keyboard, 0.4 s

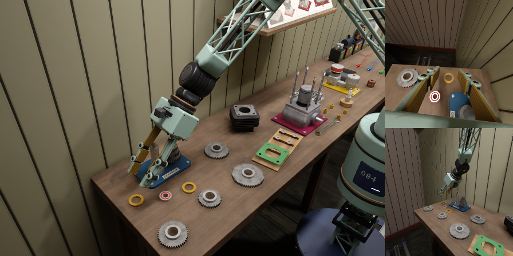R -156 645 672, -51 76 -41, -62 1 79, 63. Base. Camera 1680, 0 57 82, 100 -1 0

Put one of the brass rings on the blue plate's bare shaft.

> a10 f15 s6
